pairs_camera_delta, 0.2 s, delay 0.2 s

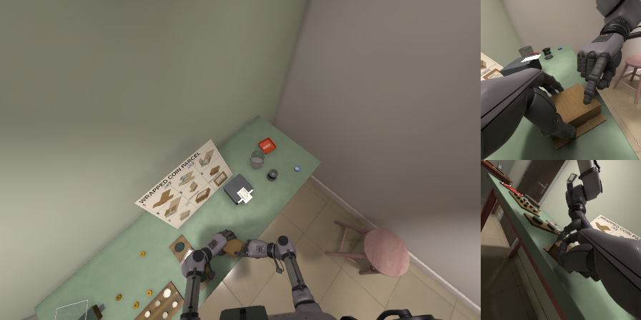R 29 473 846, -47 34 82, -88 -24 -41, 0, tips 33 78 94, 26 106 123, 5 40 64, -11 38 58, -27 36 55. L -59 440 843, 40 42 81, -51 84 -18, 73, tips 14 -3 125, 25 -93 126, 5 -90 126, -14 -88 122, -36 -85 110. Base. Camera 1834, 0 -41 -91

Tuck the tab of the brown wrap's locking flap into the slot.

R: position x=+1 y=-3 z=-7 rotation rx=+0.0 ry=+1.5 rz=-1.7 thumb thumb_x=+0 thumb_y=-1 thumb_z=+0 index index_x=-2 index_y=-24 index_z=+4 middle middle_x=+0 middle_y=+0 middle_z=+0 ring ring_x=+0 ring_y=+0 ring_z=+0 little little_x=+0 little_y=+0 little_z=+0 | L: position x=+1 y=+0 z=-1 rotation rx=+0.0 ry=+0.1 rz=+0.0 grip=+2 thumb thumb_x=+0 thumb_y=+1 thumb_z=+0 index index_x=+0 index_y=-1 index_z=+0 middle middle_x=+0 middle_y=-1 middle_z=+0 ring ring_x=+0 ring_y=-1 ring_z=+0 little little_x=+0 little_y=-1 little_z=+0 | base forward=+0 left=+0 turn_left=+0.0
